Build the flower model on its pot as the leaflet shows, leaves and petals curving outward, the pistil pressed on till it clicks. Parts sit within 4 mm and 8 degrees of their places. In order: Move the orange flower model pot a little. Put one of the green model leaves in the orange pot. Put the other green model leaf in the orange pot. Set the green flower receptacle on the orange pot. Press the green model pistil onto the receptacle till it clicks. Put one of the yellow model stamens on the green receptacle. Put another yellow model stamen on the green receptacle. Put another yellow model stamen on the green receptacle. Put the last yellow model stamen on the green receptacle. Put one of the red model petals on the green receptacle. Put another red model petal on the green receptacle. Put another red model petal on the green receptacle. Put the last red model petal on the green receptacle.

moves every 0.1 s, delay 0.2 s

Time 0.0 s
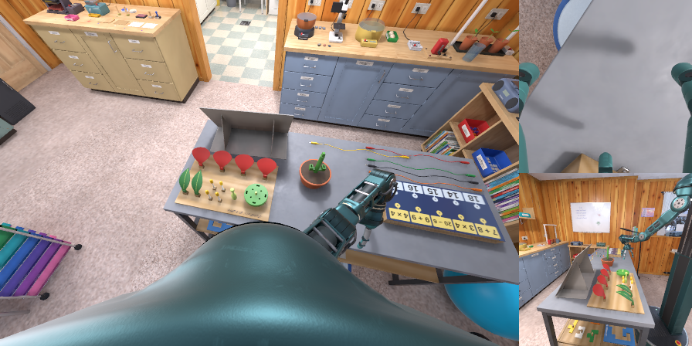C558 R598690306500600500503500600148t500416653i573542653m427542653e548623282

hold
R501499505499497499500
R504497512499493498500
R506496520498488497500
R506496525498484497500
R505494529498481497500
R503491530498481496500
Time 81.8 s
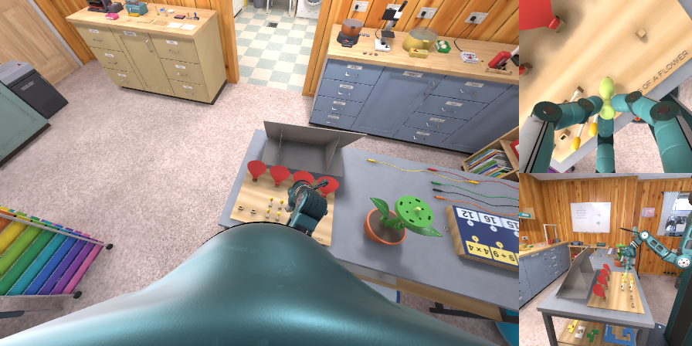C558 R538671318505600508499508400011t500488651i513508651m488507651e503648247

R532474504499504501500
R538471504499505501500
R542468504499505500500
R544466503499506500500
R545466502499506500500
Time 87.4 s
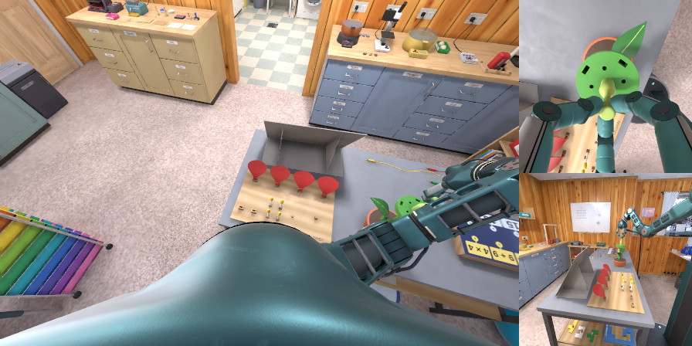C558 R629626305504600502449504414011t500488651i513508651m489507651e569609271

R500497500
R499495500
R499495500
hold
hold
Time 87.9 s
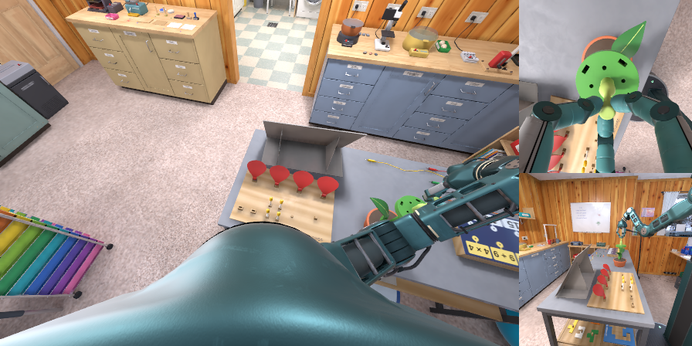C558 R628626305503600501449502414011t500488651i513508651m489507651e568609270

hold
R500501500
R500503500t500520488i474485482m526485481
R499503500t500507497i490494495m510494495
Rt500499500i501500500m499500500
Rt500499500
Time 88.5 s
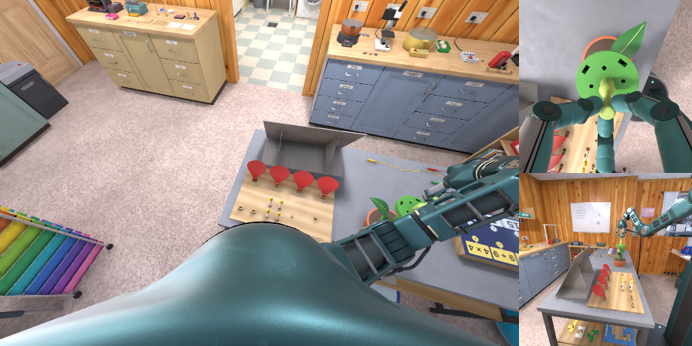C558 R628626305503600501449503414011t500488651i513508651m488507651e568609270

Rt500499499i501501499m499501499
Rt500498499i501501499m499501499
Rt500494500i505503500m495503500
Rt500492501i506503501m494504501
Ri504502501
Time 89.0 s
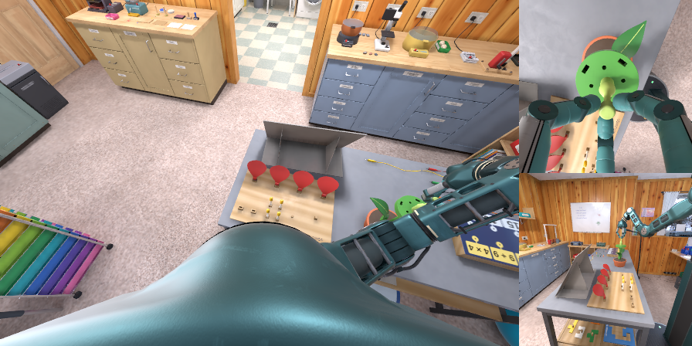C558 R628626305503600501449503414020t500483651i517510651m485509651e568609270

hold
R500499500i500500501
R500492500
R500484500t500502500i499499500m502499500
R500475500i497498499m503498499
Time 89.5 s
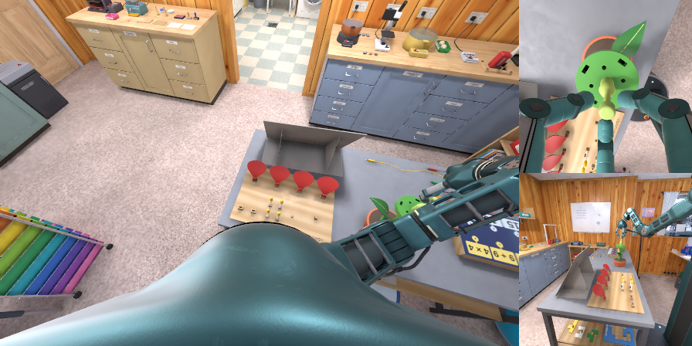C558 R628626305503600501449503414030t500477652i521512652m480511652e568609270

R496474500t500508497i488493495m512493495
R483490501501497500500t500501500i498499499m502499499
R468511503501495501500t500507497i492495496m508495496
R458525504501493501500t500497502i504503503m495503503
R456529505501493501500m495503503
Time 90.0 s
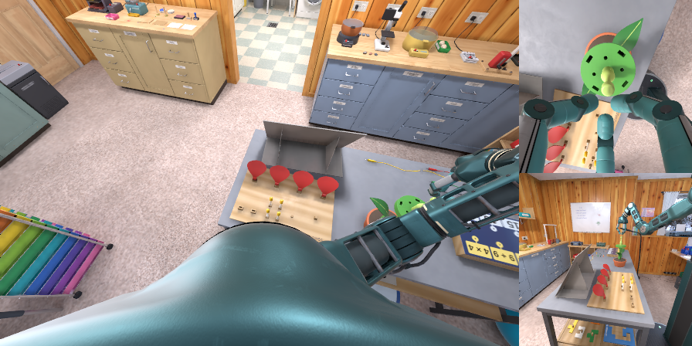C558 R621619306503600502452504412016t500482651i514508650m487507650e568609272

R455530504500493501500
R455530504500493502500
R454529504501492502500
R454529504501492502500
R454528504501492502500
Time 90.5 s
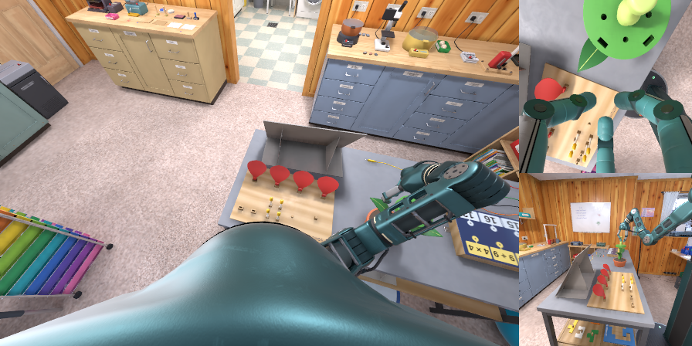C558 R598634308502600504464504407024t500479652i517510653m482510652e552627270

R453527504501493502500
R453526504501492502500
R452525504501492501500
R452525504501492501500
R452524505501492502500
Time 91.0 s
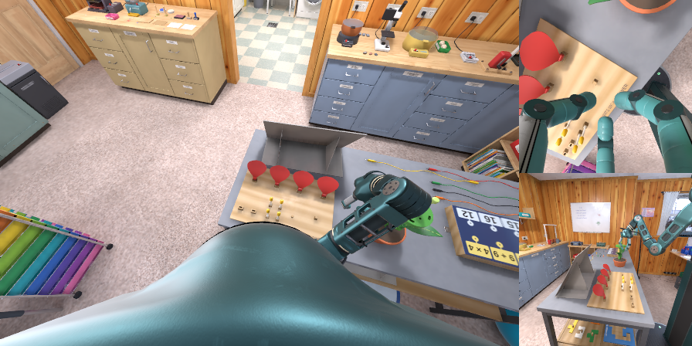C558 R574648310499600506478505403024t500479652i518510653m482510652e532639265

R451523505501492502500
R451521504501492502500
R451520504501492501500
R451520504501492501500
R451519504501492502500
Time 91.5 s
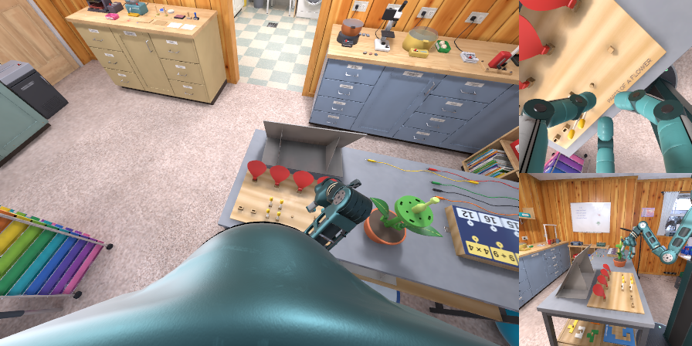C558 R551659312496600507490506401024t500479652i518510653m482510652e517645258

R453517504501492502500
R458515504501493501500
R464514503501494501500
R474514502501496501500
R482515502501497501500
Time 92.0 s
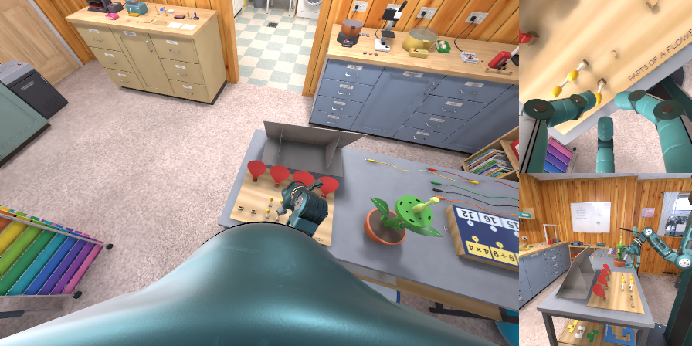C558 R525668314494600507505508400024t500479652i518510653m482510652e501648244

R491510501
hold
R500500500
hold
R500501500
R500507500
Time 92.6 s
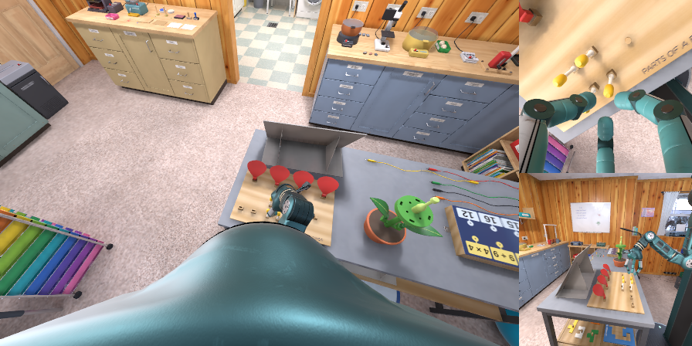C558 R520672315493599508507508401024t500479652i518510653m482510652e499648240

R500515500
R500519500
R500520500
R500517500500500500500
R500512500
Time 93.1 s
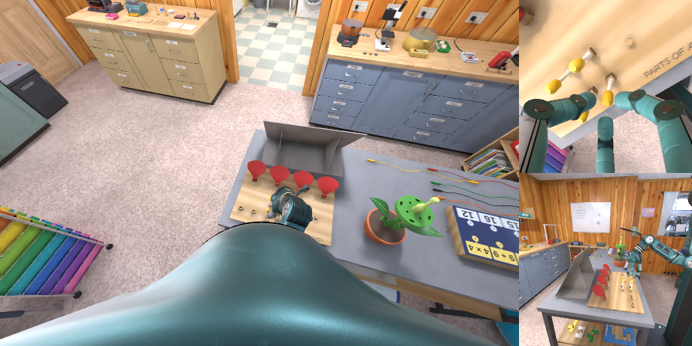C558 R520678315493599508507508401024t500479652i518510653m482510652e498647238

R500506500
hold
hold
Rt500503500i497498500m502499500
Rt500505500i495497500m504497500
Rt500505500
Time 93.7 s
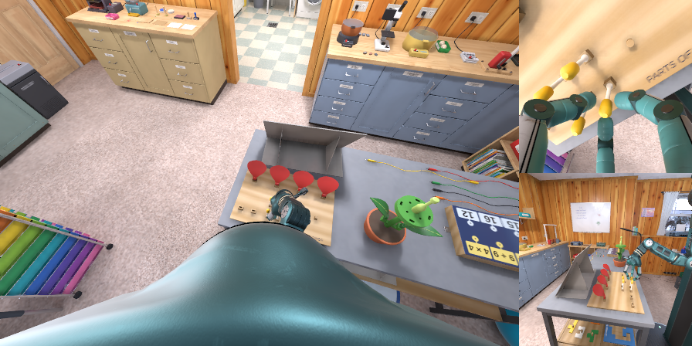C558 R520683315493599508507508401024t500480652i517510653m482510653e497647237

Rt500505500i495497500m505497500
Rt500505500i495497500m505497500
Rt500505500i495497500m505497500
Rt500503499i496498498m504498498
Rt500507495i490494493m510494493
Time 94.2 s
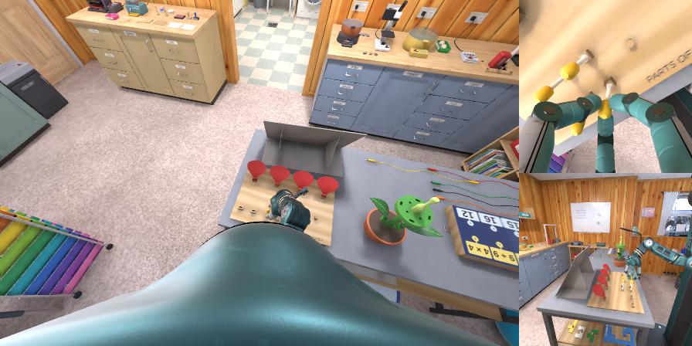C558 R520683315493599508507508401011t500486653i512507654m487507653e497647236

Rt500512493i484491489m516491489
Rt500513493i483490489m516491489
Rt500512494i484491490m516491490
R500497500
R500494500
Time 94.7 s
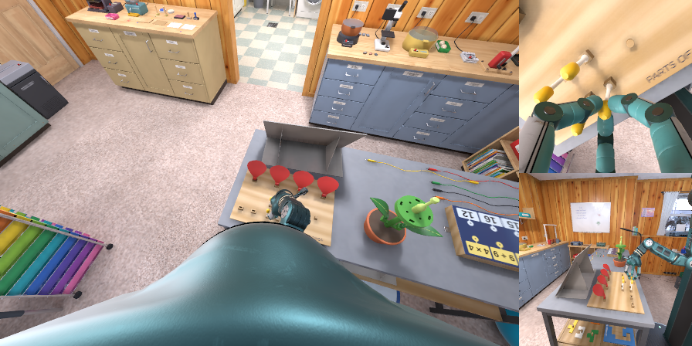C558 R520683315493599508507508401009t500488652i510506652m489507652e497647236

R500491501
R500489500
R500487500
R500486500
R500488500
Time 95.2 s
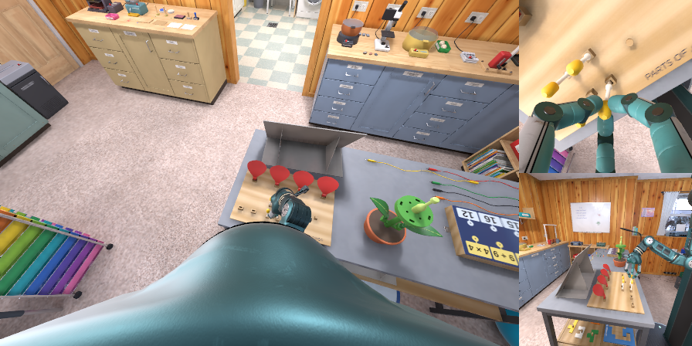C558 R520679315493599508507508401009t500488652i510506652m489507652e498647238

R500490500
R500494500
hold
hold
hold
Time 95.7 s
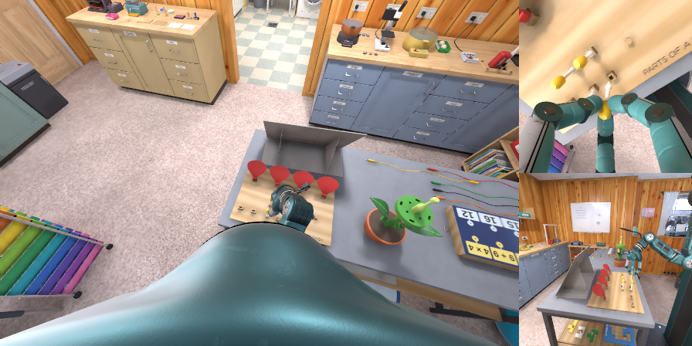C558 R520674315493599508507508401009t500488652i510506652m489507652e499648240

R505494501
R512488503501500500500
R520483505502500499500
R526481506502500498500
R533477506502500498500
R538474507503500497500
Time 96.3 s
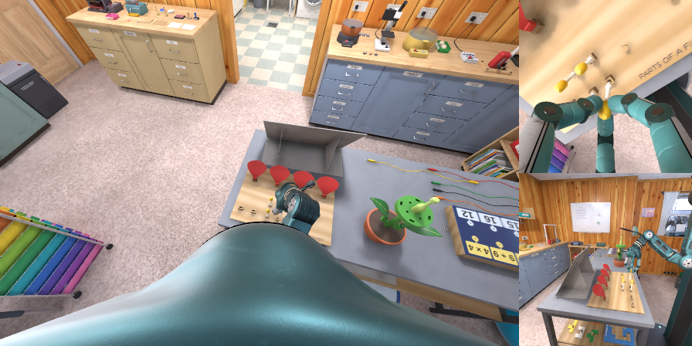C558 R526669316494599510507510401009t500488652i510506652m489507652e503648246

R543472507503500496500
R545470507502500496500
R547470506502500496500
R548470505502500496500
R549472504501500496500
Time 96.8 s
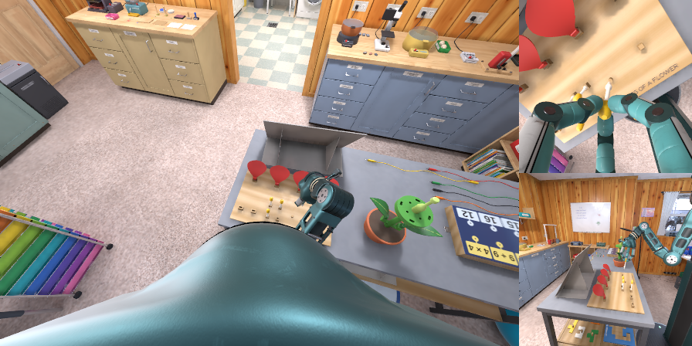C558 R545656319499599514508514401009t500488652i510506652m489507652e514646258

R548473503500500495500
R549473502500501496500
R549473501500501497500
R550475500499500498500
R551476499
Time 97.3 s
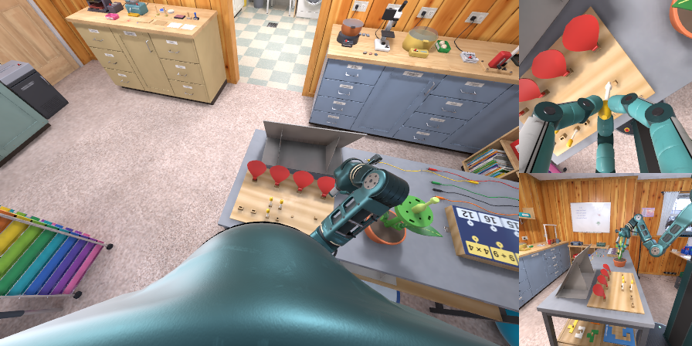C558 R573640322506599516509516402009t500488652i510506652m489507652e538635270

R551477497498500500500
R552478495498501501500
R552481493497500502500
R553483490497500503500
R550486488497500505500
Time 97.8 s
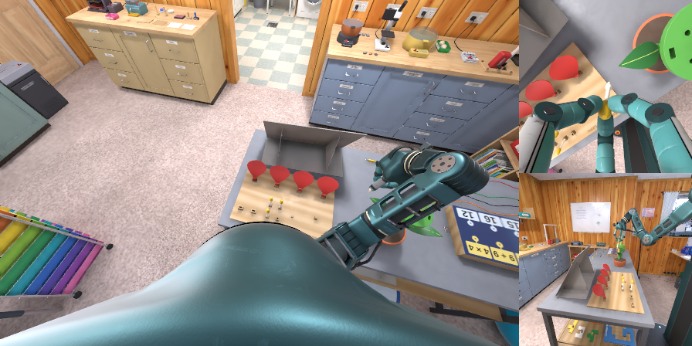C558 R597629321506599513509513401009t500488652i510506652m489507652e555622274

R546490487497501506500
R539494486497500505500
R531499486498500504500
R520505490499500503500
R509510494
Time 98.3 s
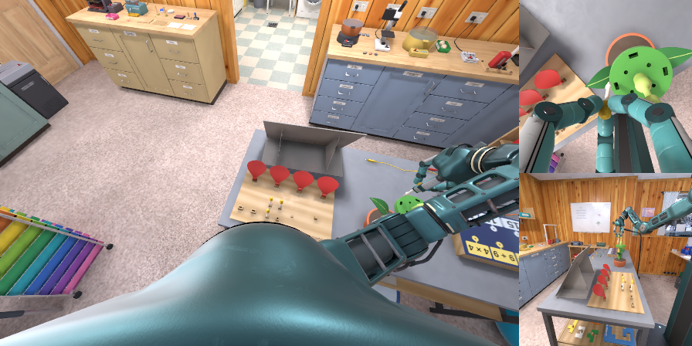C558 R621623314496600507508508401009t500488652i510506652m489507652e572601272

R503508498499500500500
hold
hold
hold
R499501501
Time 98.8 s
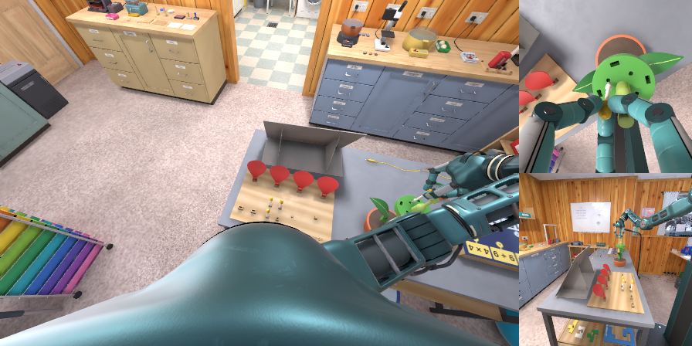C558 R627626311493600506507506400009t500488652i510506652m489507652e576596270

R499502502500500499500
R499503501
R500504501
R500505500
R500505500
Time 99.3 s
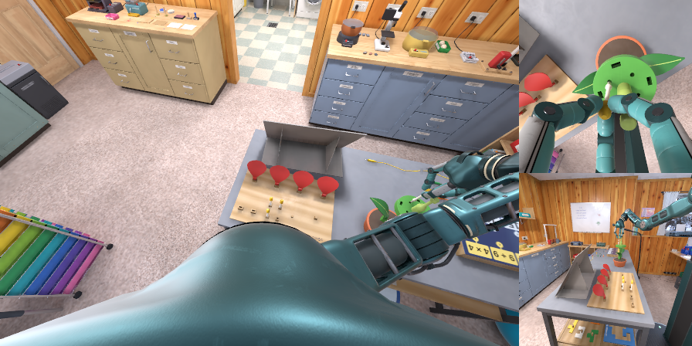C558 R627627312494600506507506400009t500488652i510506652m489507652e575597271

R500505500
R500505500
hold
hold
hold
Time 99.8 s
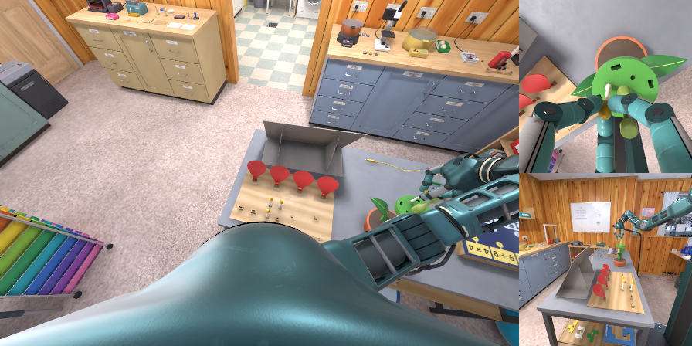C558 R627629312494600506507506400009t500488652i510506652m489507652e574598270

R500502500
R500504500
R500506500
R500505500t500509496i488493493m511493494
Rt500503499i496498498m504498498
Rt500499500i501500500m499500500
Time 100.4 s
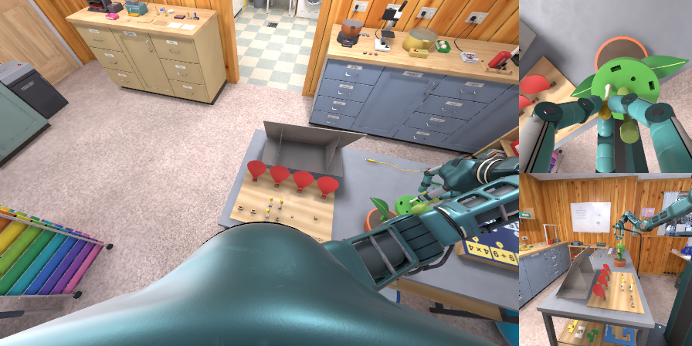C558 R627631312494600506507506400009t500488652i510506652m489507652e574599270

Rt500499500i501501500
Rt500498500i501501500m499501500
Rt500498500i502501500m498501500
Rt500495500i505503500m496502500
Rt500496500
R499500500i503502500
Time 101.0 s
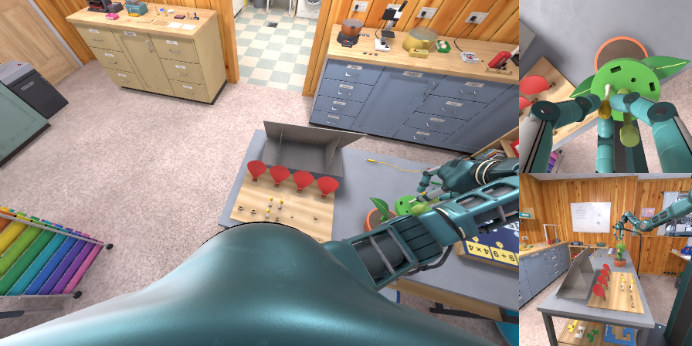C558 R627631312494600506507506400017t500483652i514508653m485508652e574599270

Rt500499500
R500499500
R500492500
R500483500t500499500i501501500m499501500
R498474500
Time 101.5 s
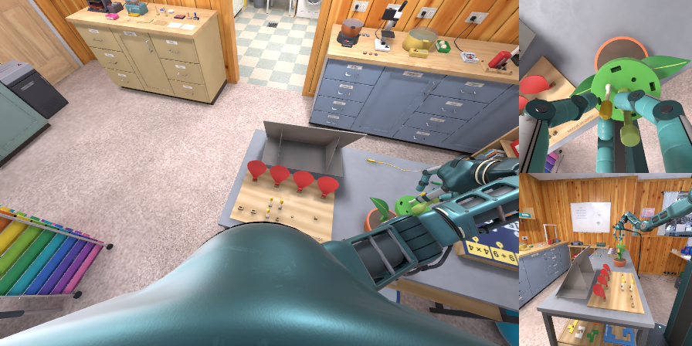C558 R627630312494600506507506400023t500481652i517510653m483510653e574599270

R493472501t500499500
R478485503501500499500
R461502506502500497500
R450515508502501496500
R447519509502501496500
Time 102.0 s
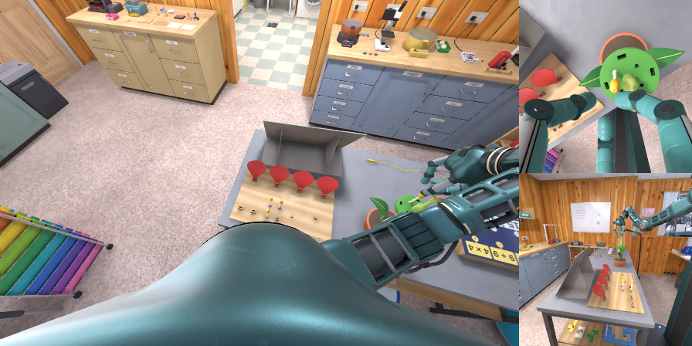C558 R619622313496600507508507401025t500480652i518510653m482510653e571603272

R446522508502500497500
R447523508502500497500
R448524507502500497500
R448524508502500497500
R448524508502500497500
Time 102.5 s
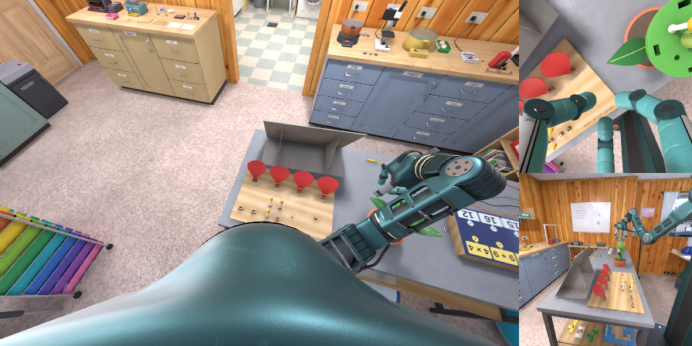C558 R595631317504599511507511401025t500480652i518510653m482510653e556622272

R448524508503500497500
R449525508503500497500
R449526508502500496500
R449526507502500496500
R450526507502500497500
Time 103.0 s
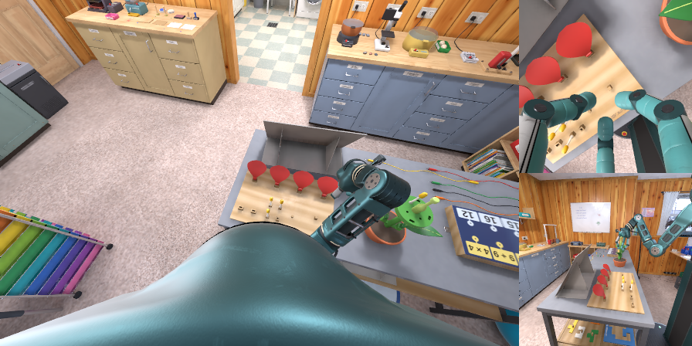C558 R568644321510598515508515401025t500480652i518510653m482510653e532638268

R450526508502500497500
R451526508502500496500
R452527507503500496500
R454527506503500497500
R460526506502500497500
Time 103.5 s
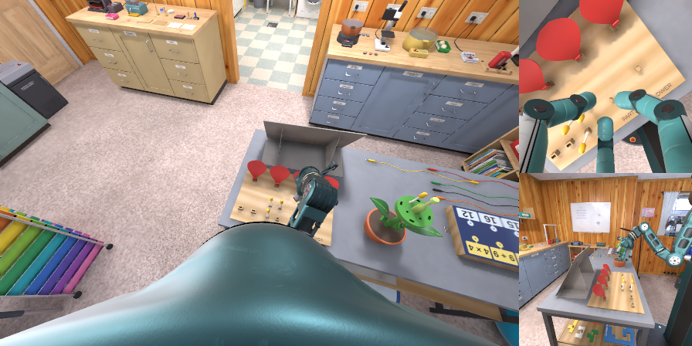C558 R542658325518597518509517402025t500479652i518510653m482510653e509647256

R466524505502500498500
R475522504502500499500
R484520503501500499500
R492512502
R497505500
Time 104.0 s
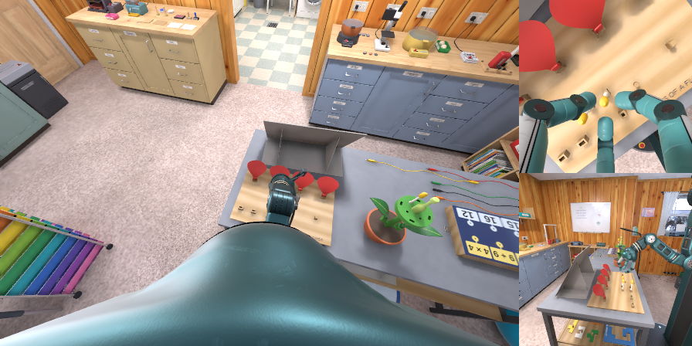C558 R524671328522595521509520402025t500479652i518510653m482510653e500648240

hold
hold
R500507500
R501515500
R500520500
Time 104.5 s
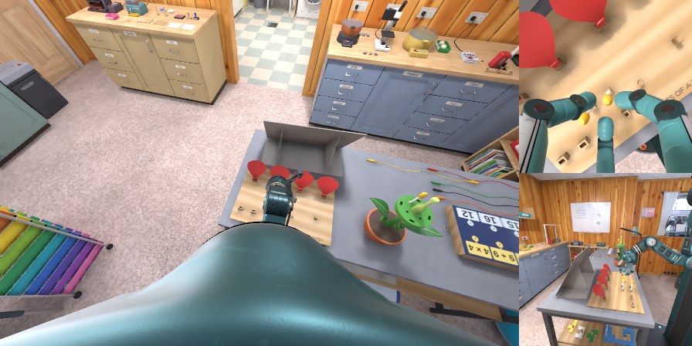C558 R523673328522595522509520402025t500479652i518510653m482510653e500648238

R500519500
R500516499
R500512499
R500507500
hold
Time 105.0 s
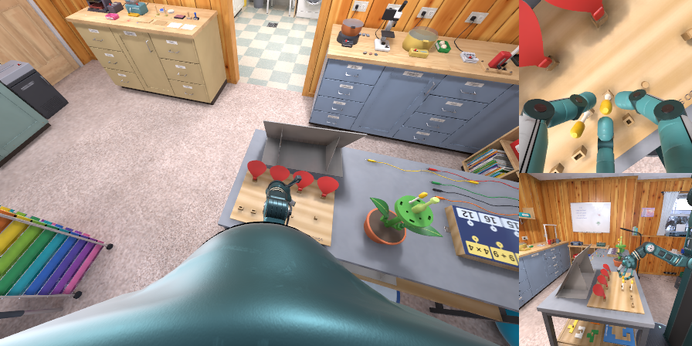C558 R524682328522595521509520402025t500479652i518510653m482510653e500647235

hold
Rt500503500i497498500m503499500
Rt500505500i495497500m504497500
Rt500505500
Rt500505500i495497500m505497500
Rt500505500i495497500m505497500
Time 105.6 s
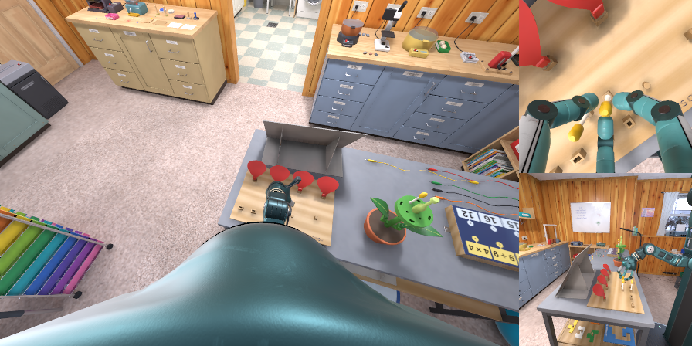C558 R524683328522595522509520402018t500483652i515509653m485509653e499647235

Rt500505500i495497500m505497500
Rt500503498i495497497m504498497
Rt500507495i489494492m510494493
Rt500512493i484490489m516491490
Ri484490489m516491490
